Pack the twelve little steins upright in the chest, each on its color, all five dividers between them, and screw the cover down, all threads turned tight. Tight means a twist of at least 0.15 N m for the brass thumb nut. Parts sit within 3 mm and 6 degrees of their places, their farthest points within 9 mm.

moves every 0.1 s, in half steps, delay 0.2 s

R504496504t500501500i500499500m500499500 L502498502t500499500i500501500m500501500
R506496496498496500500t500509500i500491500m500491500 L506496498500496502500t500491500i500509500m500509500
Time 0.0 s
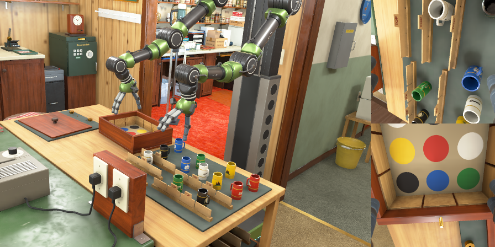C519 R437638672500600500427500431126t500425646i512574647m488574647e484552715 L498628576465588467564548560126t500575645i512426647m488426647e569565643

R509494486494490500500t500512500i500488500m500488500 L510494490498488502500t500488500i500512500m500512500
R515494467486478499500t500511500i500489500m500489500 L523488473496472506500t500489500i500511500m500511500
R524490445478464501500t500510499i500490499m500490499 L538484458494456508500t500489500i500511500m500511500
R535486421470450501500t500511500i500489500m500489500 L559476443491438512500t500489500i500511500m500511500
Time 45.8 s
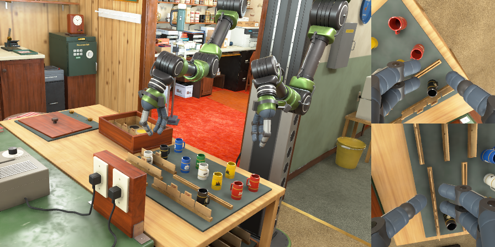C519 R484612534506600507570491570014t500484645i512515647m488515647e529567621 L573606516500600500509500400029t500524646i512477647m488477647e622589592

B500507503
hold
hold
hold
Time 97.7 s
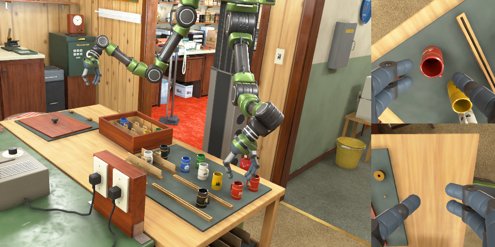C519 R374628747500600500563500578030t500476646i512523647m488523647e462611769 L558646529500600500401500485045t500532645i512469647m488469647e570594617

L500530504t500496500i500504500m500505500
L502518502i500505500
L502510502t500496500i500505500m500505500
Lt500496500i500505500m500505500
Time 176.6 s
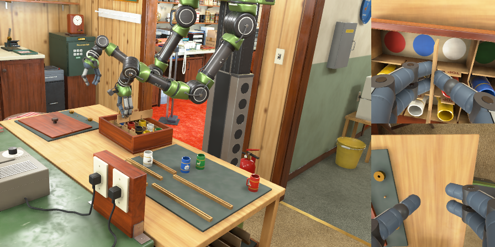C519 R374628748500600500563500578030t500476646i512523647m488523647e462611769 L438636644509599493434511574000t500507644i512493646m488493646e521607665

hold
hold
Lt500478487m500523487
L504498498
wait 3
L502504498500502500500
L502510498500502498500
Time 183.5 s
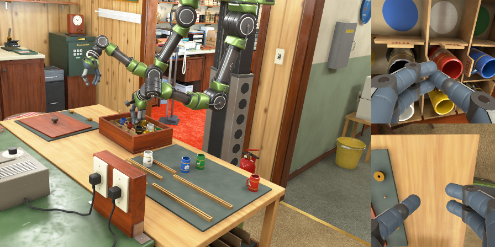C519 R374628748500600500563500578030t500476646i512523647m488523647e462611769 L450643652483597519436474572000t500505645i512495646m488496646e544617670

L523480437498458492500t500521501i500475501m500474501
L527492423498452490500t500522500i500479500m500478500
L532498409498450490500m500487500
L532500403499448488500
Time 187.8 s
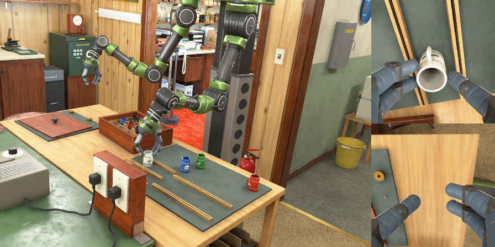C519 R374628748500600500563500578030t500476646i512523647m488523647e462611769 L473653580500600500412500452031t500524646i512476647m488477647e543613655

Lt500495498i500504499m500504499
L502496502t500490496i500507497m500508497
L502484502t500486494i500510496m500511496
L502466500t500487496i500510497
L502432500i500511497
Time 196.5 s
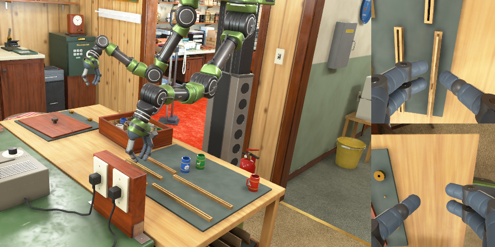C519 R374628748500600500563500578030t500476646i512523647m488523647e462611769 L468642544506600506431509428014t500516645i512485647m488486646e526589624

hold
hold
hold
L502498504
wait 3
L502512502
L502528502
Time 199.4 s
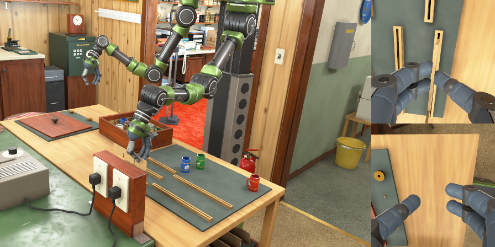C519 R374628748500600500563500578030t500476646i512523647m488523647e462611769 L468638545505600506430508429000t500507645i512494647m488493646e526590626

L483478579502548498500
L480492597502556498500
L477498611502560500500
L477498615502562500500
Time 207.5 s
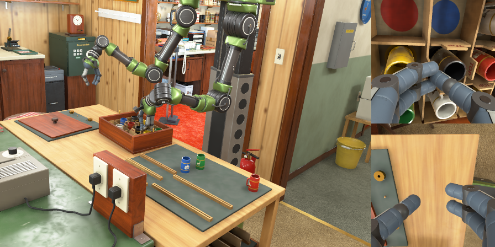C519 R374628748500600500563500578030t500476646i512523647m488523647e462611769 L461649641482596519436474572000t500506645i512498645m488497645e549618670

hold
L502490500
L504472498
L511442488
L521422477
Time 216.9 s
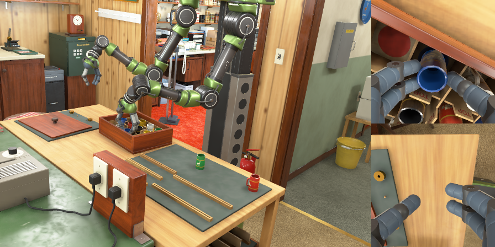C519 R374628748500600500563500578030t500476646i512523647m488523647e462611769 L443652636502600499410502544029t500524645i512476647m488478647e534613667

Lt500504500i500496500m500495500
Li500498500
hold
hold
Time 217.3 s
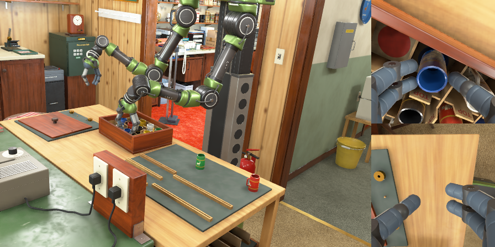C519 R374628748500600500563500578030t500476646i512523647m488523647e462611769 L443653636502600499410502544038t500528645i512472647m488473647e534613667

L502488500
L502476500
L502458500
L504446500
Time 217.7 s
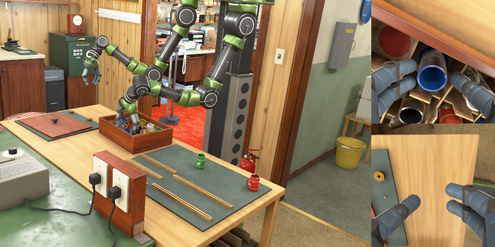C519 R374628748500600500563500578030t500476646i512523647m488523647e462611769 L443651636502600499410502544040t500529645i512472647m488472647e534613666

L504448500
L502458498t500497501i500505500m500505500
L500472490496502502500t500489501i500513500m500512500
L499480476490506504500t500488500m500512500
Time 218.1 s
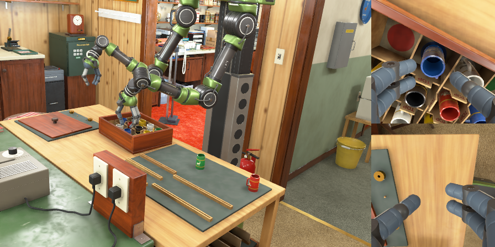C519 R374628748500600500563500578030t500476646i512523647m488523647e462611769 L443642636502600499410502544038t500528645i512473647m488473647e532612666

L500482450482512507500t500498499i500502499m500502499
L499478426471518513500t500493497i500505498m500506498
L500474400461524514500t500498500i500502500m500502500
L505472384453528514500t500493499i500506499m500505499
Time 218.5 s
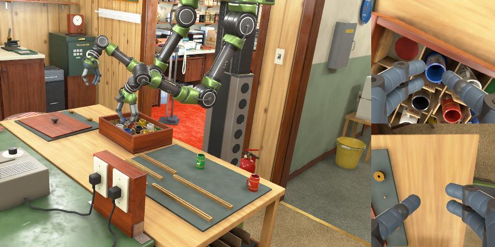C519 R374628748500600500563500578030t500476646i512523647m488523647e462611769 L442639628497599489413503550020t500519645i512482646m488482646e531612664

L509468376447532512500t500491497i500508498m500507498
L514466374446534510500t500489496i500509497m500509497
L517462375444534508500t500502501i500498501m500498501
L521460377444536504500t500501501i500500501m500500501
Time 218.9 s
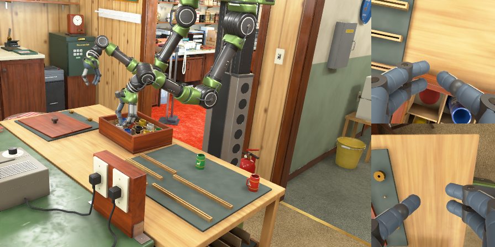C519 R374628748500600500563500578030t500476646i512523647m488523647e462611769 L443633606485591462424514563002t500509642i512490644m488489644e532611661

L525458379440538499500t500507503i500495502m500496502
L529454381438540495500t500504502
L533452381436542491500m500498501
L539450384435544487500
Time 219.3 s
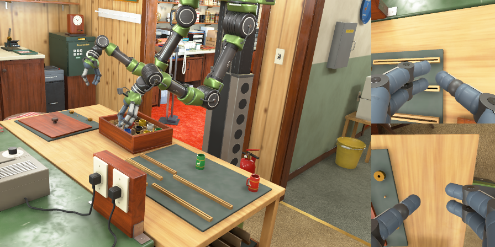C519 R374628748500600500563500578030t500476646i512523647m488523647e462611769 L446626583472572437439537570009t500514645i512487646m488487646e535611657

L547448388431548483500
L553448392427552477500
L558452400425556469500
L564458411426558461500
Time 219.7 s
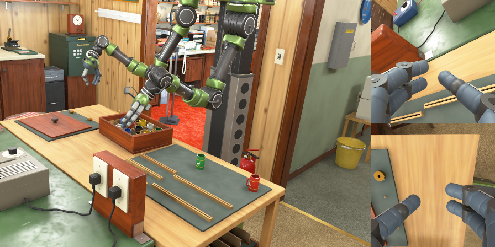C519 R374628748500600500563500578030t500476646i512523647m488523647e462611769 L453616562456546423464570562011t500515645i512486646m488486646e538611653

L571468425428558455500
L575478435432558449500
L580492447438558443500
L588504456443558439500
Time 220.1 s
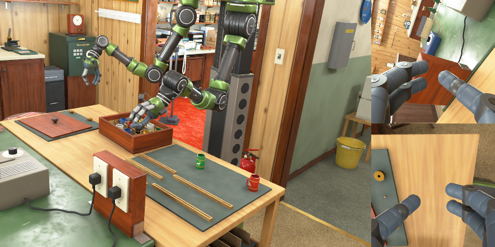C519 R374628748500600500563500578030t500476646i512523647m488523647e462611769 L464610547437525427504596529012t500515645i512486646m488486646e544612650

L598518466449558436500
L605530475453558432500
L613540483459558428500
L619548487465556428500
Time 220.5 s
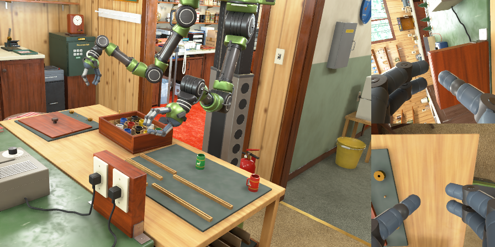C519 R374628748500600500563500578030t500476646i512523647m488523647e462611769 L481612540423530444544589488012t500515645i512486646m488486646e549612647

L620550493473552431500
L622552497479548433500
L622550503483544435500
L624548505489542437500
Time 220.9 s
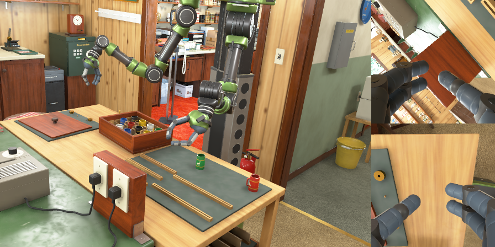C519 R374628748500600500563500578030t500476646i512523647m488523647e462611769 L502622538425554462566559454012t500515645i512486646m488486646e555612645

L624546509493540440500
L624542509497538442500
L626540514498536444500
L625536516500534446500
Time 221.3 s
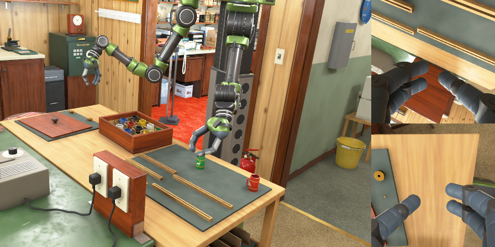C519 R374628748500600500563500578030t500476646i512523647m488523647e462611769 L525631539442577475569530434012t500515645i512486646m488486646e559612645

L625534519504534448500
L627530520506534448500
L627526522508534450500
L625524523510532450500
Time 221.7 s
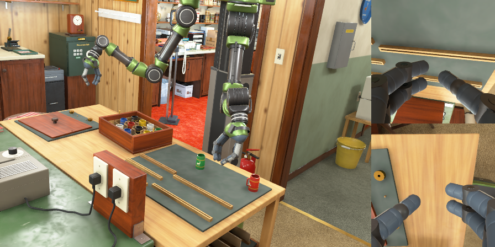C519 R374628747500600500563500578030t500476646i512523647m488523647e462611769 L548638542466593486559510420012t500515645i512486646m488486646e563612645

L615520525512528454500
L599516524512524460500
L573510519509518472500
L549506514507512482500
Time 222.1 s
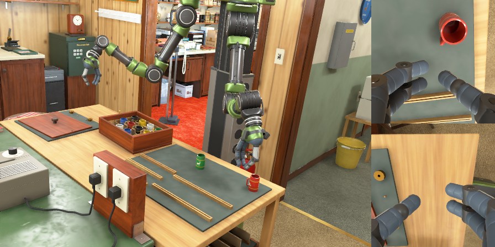C519 R374628747500600500563500578030t500476646i512523647m488523647e462611769 L569642546492600496545501411012t500515645i512486646m488486646e566613646

L526502509504506490500
hold
hold
hold
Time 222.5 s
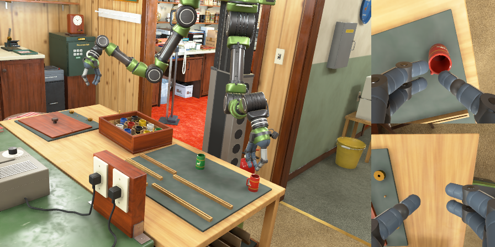C519 R374628747500600500563500578030t500476646i512523647m488523647e462611769 L576643548500600500540500408012t500515645i512486646m488486646e567613646

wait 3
L500500504
hold
hold
L500498502
hold
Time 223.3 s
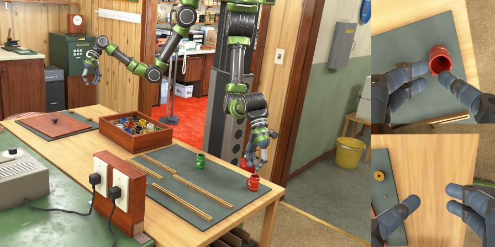C519 R374628747500600500563500578030t500476646i512523647m488523647e462611769 L576643548500600500540500408012t500515645i512486646m488486646e567613647

hold
L500508504
L500520506
L500534506
L502540506
L502538504
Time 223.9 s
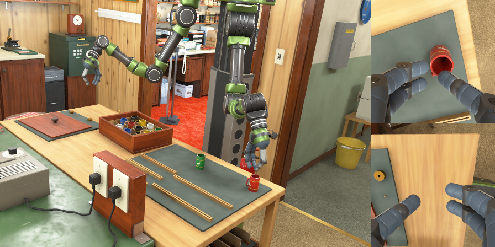C519 R374628747500600500563500578030t500476646i512523647m488523647e462611769 L575645548500600500540500408012t500515645i512486646m488486646e566614648

L502530502t500496500i500503500m500504500
L500520502i500504500
L500510502t500495500m500505500
Lt500495500i500504500m500505500
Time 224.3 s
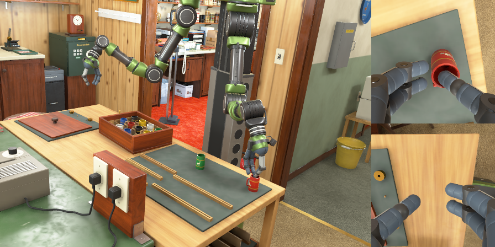C519 R374628747500600500563500578030t500476646i512523647m488523647e462611769 L575652549500600500540500408009t500513645i512487646m488488647e566614649

L502500502t500495500i500504500m500505500
Lt500495500i500504500m500505500
Lt500499500i500504500
Lt500497498i500502499m500502499
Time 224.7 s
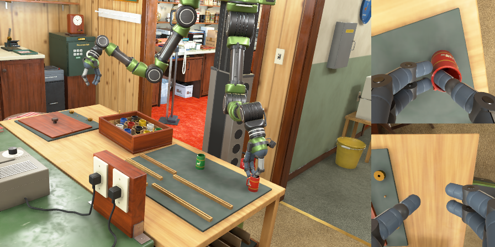C519 R374628747500600500563500578030t500476646i512523647m488523647e462611769 L575653549500600500540500408000t500508646i512492646m488493647e566614650

L502496502t500491495i500506497m500506496
L502482502t500486493i500509495m500510495
L502462502t500486493i500510495m500511495
L500426500
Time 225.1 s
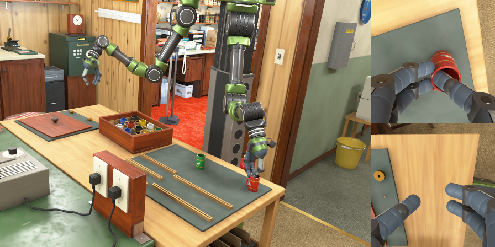C519 R374628747500600500563500578030t500476646i512523647m488523647e462611769 L575652549500600500540500408000t500506645i512493646m488494646e566614650

L496400504
L471398519500502500500
L444418538500506500500
L415450556500508500500
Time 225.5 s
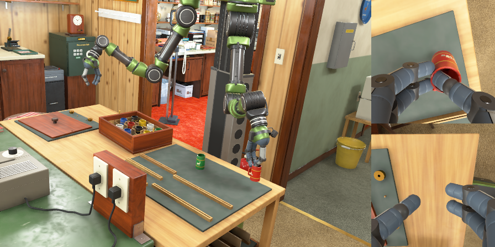C519 R374628747500600500563500578030t500476646i512523647m488523647e462611769 L574637550500600500540500408000t500506644i512493646m488495646e566613647

L399474568502508500500
L391488573502508500500
L389494573502508500500
L389496573500510502500
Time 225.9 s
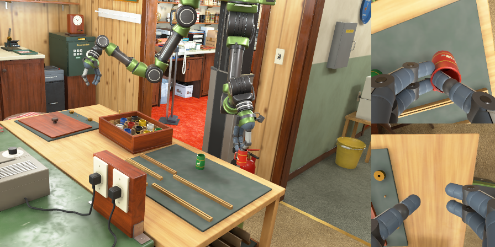C519 R374628748500600500563500578030t500476646i512523647m488523647e462611769 L557631561501600500535500406000t500506644i512493646m488495646e561615653

L391494571500510502500
L391494571500510502500
L389494573502510500500
L389496573502510500500
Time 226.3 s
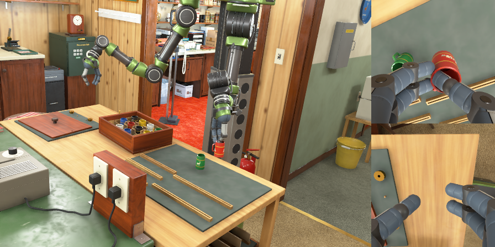C519 R374628748500600500563500578030t500476646i512523647m488523647e462611769 L537630574500600499530499404000t500506644i512493646m488495646e558617661

L389496573502508500500
L391496571500508502500
L391494571500508502500
L391494571500510502500
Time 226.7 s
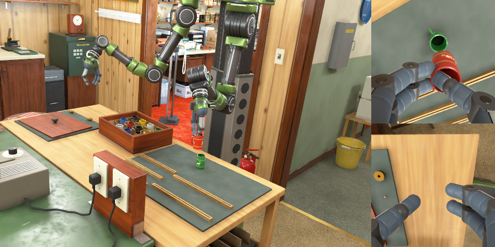C519 R374628748500600500563500578030t500476646i512523647m488523647e462611769 L517629587501600500524499403000t500506644i512493646m488495646e554618665

L389494571502510502500
L389494571502510502500
L389494571502510500500
L389494571500510500500
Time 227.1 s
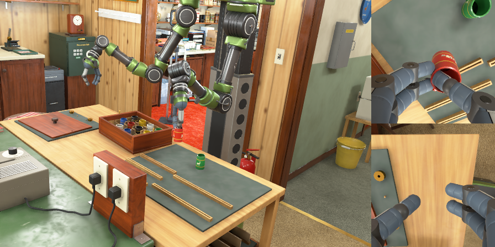C519 R374628748500600500563500578030t500476646i512523647m488523647e462611769 L496629600500600500518500402000t500506644i512493646m488495646e548617667

L391494573500510500500
L391494573502508502500
L391494571502508502500
L393494569502508502500
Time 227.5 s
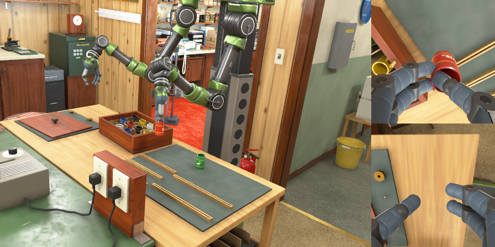C519 R374628748500600500563500578030t500476646i512523647m488523647e462611769 L476628613501600500512499401000t500506644i512493646m488495646e539615668

L399494566500508502500
L420496553500508502500
L444496538
L473498519
